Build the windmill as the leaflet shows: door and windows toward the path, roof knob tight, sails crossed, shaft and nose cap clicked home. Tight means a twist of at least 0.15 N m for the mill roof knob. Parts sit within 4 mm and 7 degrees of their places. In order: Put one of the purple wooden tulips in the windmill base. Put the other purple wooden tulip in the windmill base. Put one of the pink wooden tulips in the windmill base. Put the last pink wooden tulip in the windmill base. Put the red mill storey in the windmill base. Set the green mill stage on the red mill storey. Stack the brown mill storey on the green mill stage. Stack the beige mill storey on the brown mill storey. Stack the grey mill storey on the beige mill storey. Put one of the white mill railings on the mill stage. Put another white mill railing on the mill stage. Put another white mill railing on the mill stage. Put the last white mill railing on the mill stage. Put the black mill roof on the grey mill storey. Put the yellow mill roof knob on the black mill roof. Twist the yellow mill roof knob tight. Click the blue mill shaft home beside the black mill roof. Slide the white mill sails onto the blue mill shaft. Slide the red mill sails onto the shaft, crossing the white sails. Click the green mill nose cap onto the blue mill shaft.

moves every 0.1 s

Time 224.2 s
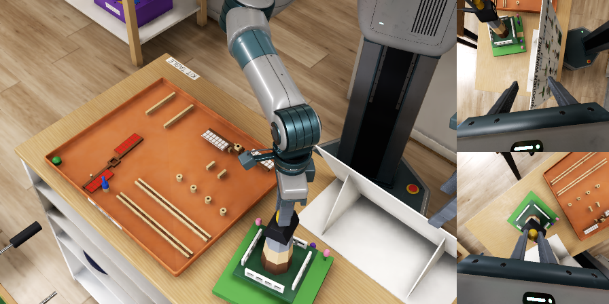C550 R529742413500600500504500600025e511674498 L606730411481598511549500587080e696684435

R500499502499566499500
R500499502499565499500
R500499501499565500500
R500499501500566500500
R500499501500566500500e507495498
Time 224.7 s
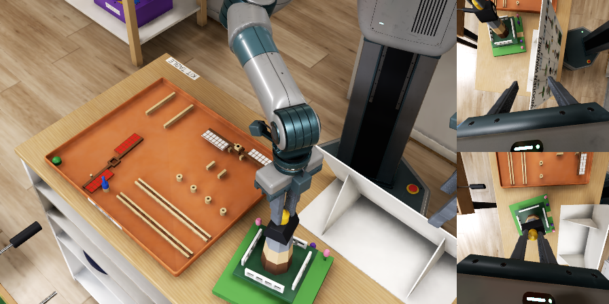C550 R529742413500600499586500550025e511672498 L606730411481598511549500587080e696684435

R500499501500566500500
R500499501500566500500
R500499501500566500500
R500499501500565500500
R500499502499565499500
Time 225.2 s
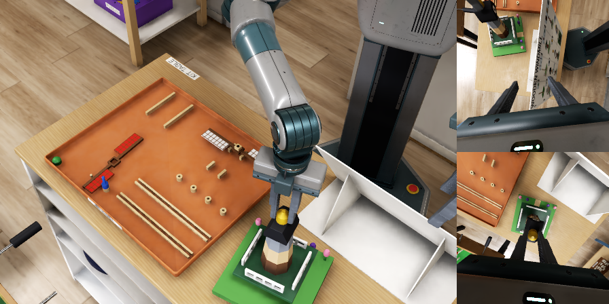C550 R529742413500600500589500454025e513669498 L606730411481598511549500587080e696684435

R500499502499566499500
R500499502499566499500e506494497
R500499501500566499500
R500499501500566499500
R500499501500566500500
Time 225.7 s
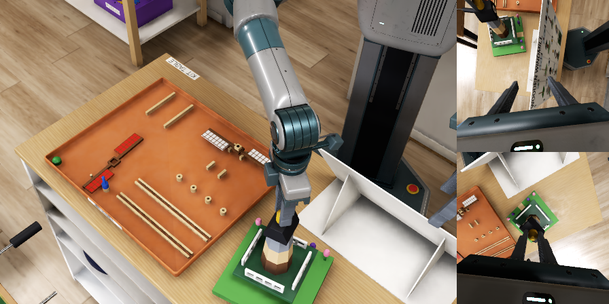C550 R529742413500600500518500402025e514665498 L606730411481598511549500587080e696684435

R500499502500566500500
R500499502500565500500
R500499502500565500500
R500499502500564500500
R500499502500555500500e511494496
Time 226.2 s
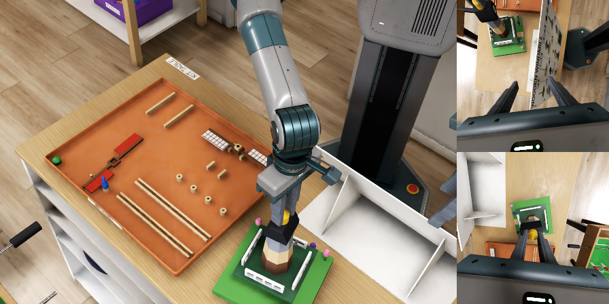C550 R529742413500600499421500439025e517661498 L606730411481598511549500587080e696684435

R500499502500542500500
R500499502500525500500
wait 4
R500499502500500500513
hold
hold
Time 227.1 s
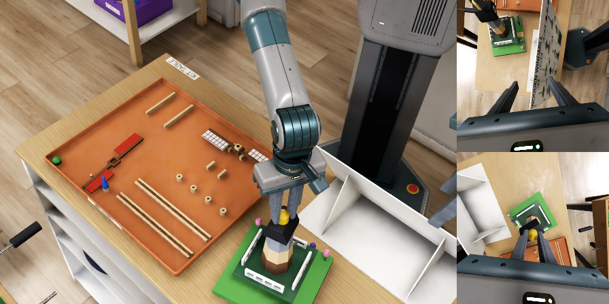C550 R529742413500600499406500465025e518659498 L606730411481598511549500587080e696684435

hold
hold
hold
R500499502500494500500
R500499502500483500500
